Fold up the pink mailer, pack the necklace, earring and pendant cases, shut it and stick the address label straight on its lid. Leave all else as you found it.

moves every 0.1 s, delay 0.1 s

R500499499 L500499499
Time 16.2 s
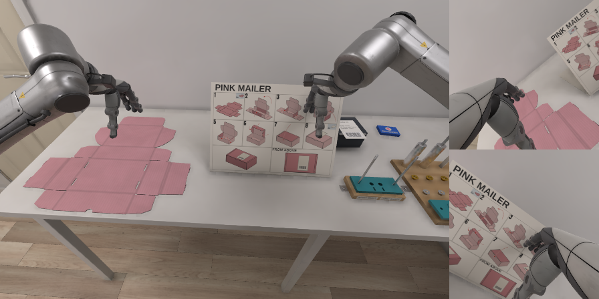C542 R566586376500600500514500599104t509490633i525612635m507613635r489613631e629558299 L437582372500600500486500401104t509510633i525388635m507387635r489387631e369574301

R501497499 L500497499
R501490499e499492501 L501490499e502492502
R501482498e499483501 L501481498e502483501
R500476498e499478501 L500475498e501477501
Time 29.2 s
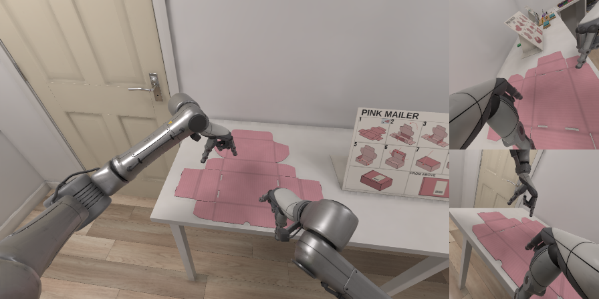C542 R535642333480598510479486597071t509490633i517608636m506547580r489543572e608635249 L503634386498600494407496465072t509510633i516390635m506453580r489457571e421606322

L531514492504511498500e523506500
L514506496
L503500498501501499500
hold
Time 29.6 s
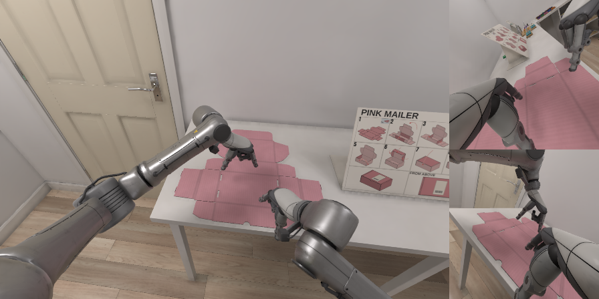C542 R535642333480597510479486597071t509490633i517608636m506547580r489543572e608635249 L518642383500600499402499482072t509510633i516390635m506453580r489457571e432609322

hold
hold
hold
L499499499
L498498498
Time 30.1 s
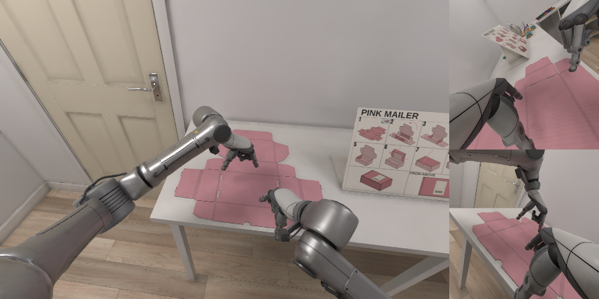C542 R535642333480597510479486597071t509490633i517608636m506547580r489543572e608635249 L518641383500600500402500482072t509510633i516390635m506453580r489457571e432609322

hold
hold
R500500499t500502500i499503499 L500501499t500498501i500501500
R500503499t501506501i499499500 L500508500
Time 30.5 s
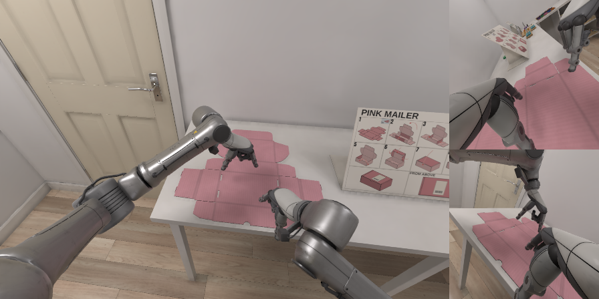C542 R535642333480597510479486597071t509490633i517608636m506547580r489543572e608635249 L518641383500600500402500482072t509510633i516390635m506453580r489457571e431609322

R499506500t501509501i499496500 L499515500
R499507500t502510501i500493500 L498519500
R499507500t502510500i500495499 L498520500
R499507500t501510498 L498520500
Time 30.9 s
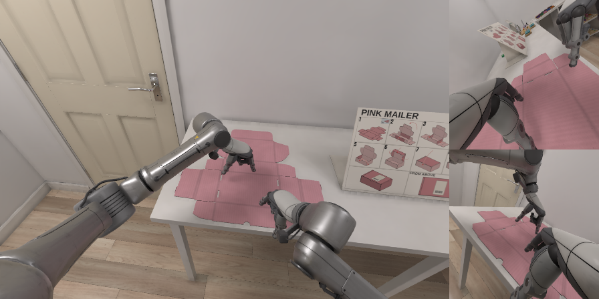C542 R535645334480597510479486597057t510501634i516600637m506547580r489543572e608635248 L517649383500600499402500482068t509508634i516395636m506453580r489457571e432611321

R500507499t502509496i500496499 L499518500501500500500
R500507499t502509492i500493496 L499515500
R500508500t502509491i500490493 L500512499
R499508500t502510492i500490490 L500509499
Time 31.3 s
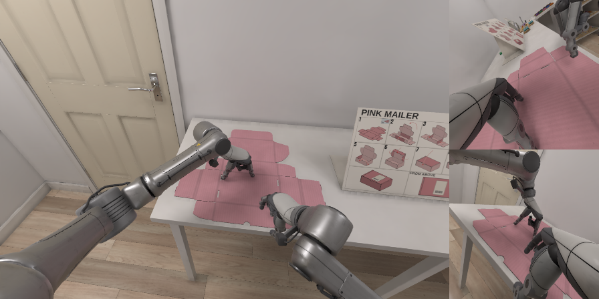C542 R535648334480597510479486597040t513513628i516592634m506547580r489543572e608636246 L517656384500600500402500482068t509508634i516395636m506453580r489457571e433614319

R499507500t502509495i500490491 L499508499i500496499
R500507501t501501498i501491495 L499510499t500494502i500502501m500500498r500500499
R500507501t500499499i501496498 L500512499t500488503i500508502m501500496r500500497
R500505501t499497500i500497500 L500513499t500485503i501512502
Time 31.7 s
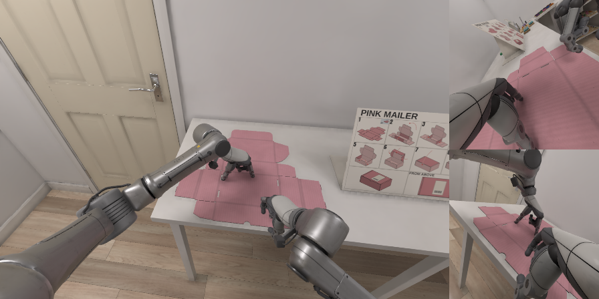C542 R535652335480598510479486597026t515521622i517580624m506547580r489543572e607637246 L517657385501600501402502482068t509508634i516394636m506453579r489457571e433615319

Rt500499500 Lt500486503m500500497r500500497
Rt500502500 Lt500487503i501510502m500500497r500500497
Rt501505500 Lt500488503i500508502m500500497r500500497
Rt500502500 Lt500490502i500505501m500500497r500500497
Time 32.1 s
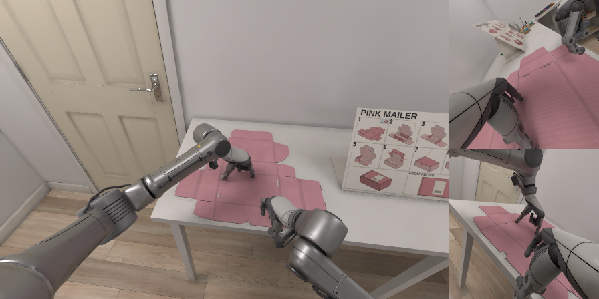C542 R535653335480597510479486597026t515520622i517578624m506547580r489543572e607637245 L518657385502600501402502482068t509508634i516395636m507453575r489457567e433615319

Rt500503500i501496499m500500499r500500499 Lt500492502i500504501m500500497r500499497
Rt500501500i500500499m501500500 Lt500488502i500507501m500500497r500499497
Rt500502500 Lt500489502i500506501m500500497r500499497
R500500501 Lt500491502i500504501m500499497
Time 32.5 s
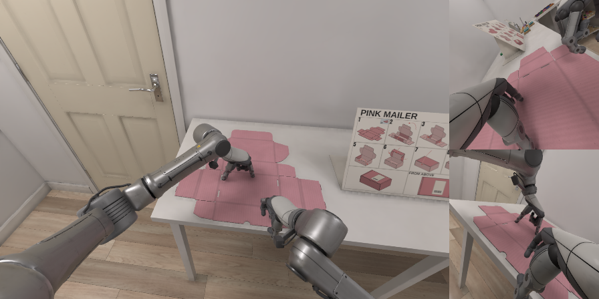C542 R535653335480597510479486597022t515523622i517576623m507547580r489544571e607637246 L518657385502600501402502482068t509509633i516395636m507453571r489456563e433615320

R501500502 Lt500492502i500502501r500499499
R501500502m499500500 Lt500493501i500501500m500499501r500499500
Lt500495501i500499499m500500503r500500502
Lm500500504r500500503
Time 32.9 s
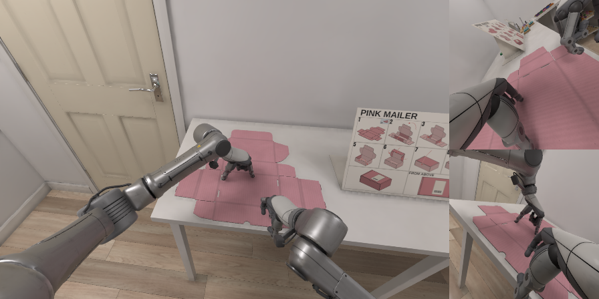C542 R535653336480597510479486597022t515524622i517578623m507547580r489543571e607637246 L518657385501600501402502482069t509510633i516396637m507452570r489455562e433614320

Lm500501503r500501503
R500506502 Lt500495501i500496499m500501503r500501503
R500518506i500500501 Lt500496501m500500503r500501503
R501521508 Lm500500503r500500503
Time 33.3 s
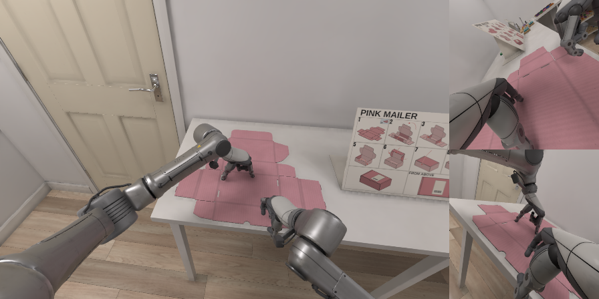C542 R535655337480597510479486597022t515524622i517578623m506547580r489543571e607637246 L518657385501600501402502482069t509510633i516396637m507453574r489456566e433615320

R501515508 Li500496499m500500503
R501507508 Lr500500502
R501504508 Lt500497501m500500502
R501504508
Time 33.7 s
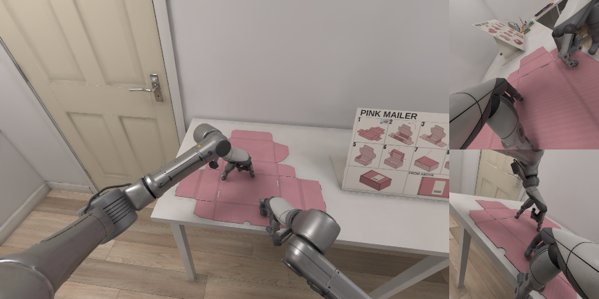C542 R536660340480597510479486597022t515524621i517578624m506547580r489543571e606638246 L518657386501600501402501482069t509509633i516394636m507453577r489456569e434615320

R501503507 Li500497499r500500501
R502502507498500500500t500501502 Lm500500501
R502500506494499501500t500503502 Lt500497501
R502496506489499502500 Li501498500
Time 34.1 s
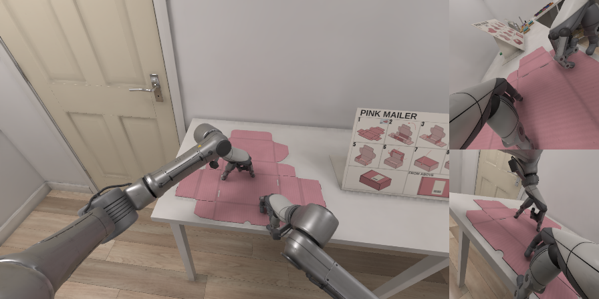C542 R536659342480598506479489597026t515520622i517578624m506547580r489543571e606637249 L518657386501600501402501482069t509509633i515394636m507453579r489456570e434614320

R502492507485500502500t501505501 Lt500496501i501499500m500500499r500500499
R501488507482500502500t501506500 Lt500493502i501502501m500500498r500500498
R501487508481500502500t501508499 Lt500489502i501506501m500500496r500500497
R501488509480500502500t501503499 Lt500491502i501505501r500500497
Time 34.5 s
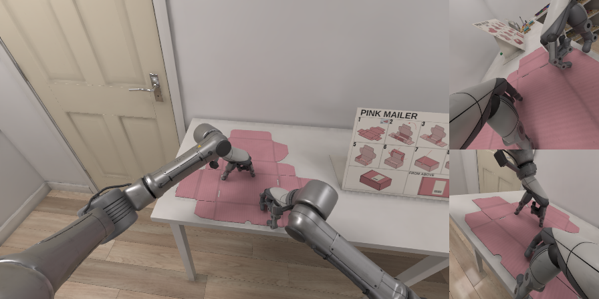C542 R536656343476596483479512597022t515524624i517578624m506547580r489543571e607632260 L518657385501600501402501482069t509509633i515393636m507453577r489456568e433614320

R501489509480500502500t500499499 Lt500491502m500500497r500500497
R501490510481499502500 Lt500493502i501504501m500500497r500500497
R501492511481499503500 Lt500494502i501503501m500500497r500499497
R501494509486500502500 Lt500495501i501502501m500499498r500499499
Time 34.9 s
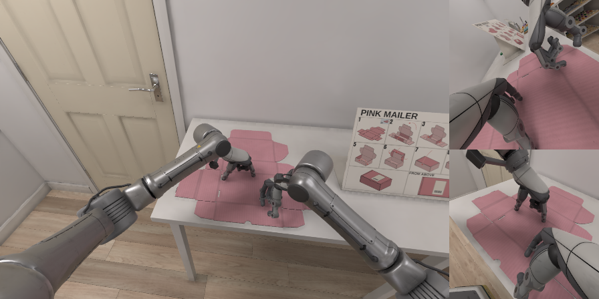C542 R536651346473584453477542588022t515524622i517578624m506547580r489543571e605624278 L518657385501600501402501482069t509509633i515393635m507453573r489456564e433615319

R501497505493500500500 Li501501501m500500501r500500501
Lt500496501m500500502r500500502
R500500500 Li501500500m500500503r500501503
Lt500497501i501499500m500500503
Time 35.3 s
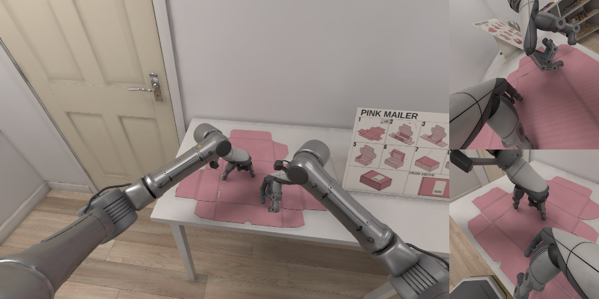C542 R537650347472580447477548585022t515524622i517578624m506547580r489543571e604622281 L518657385501600501402501482070t509509633i515394636m507453574r489455565e433614319

Lt500496501r500501502
Lt500495501i501501500r500500501
Lt500493502i501503501m500500499r500499500
Lt500493502m500500498r500499498
Lt500495502i501502501
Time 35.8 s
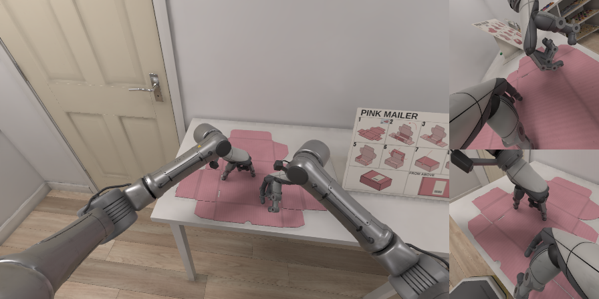C542 R537650347472581448477547585022t515524622i517578624m506547580r489543571e604622281 L518657385501600501402501482070t509509633i515393635m507453576r489456567e433614319

Lt500494501i501503501r500500499
R499500500 Lt500489502i501507502m500500499
R499500498502500500500 Lt500484503i502513503m500499497r500500498
R498496488513500499500 Lt500484504m500500497r500499497
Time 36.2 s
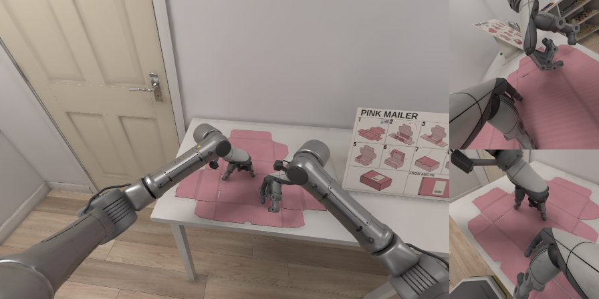C542 R537650347472581448477547585022t515524622i517578624m506547580r489543571e604622281 L518657385501600502402502482068t509508633i515393636m507453574r489455566e433615319

R498495476524500497500 Lt500484503m500500497
R498503474528500497500 Lt500483503m500500497r500499497
R497514477529500497500 Lt500483503
R497514482529500497500 Lt500485502i501511502m500499498
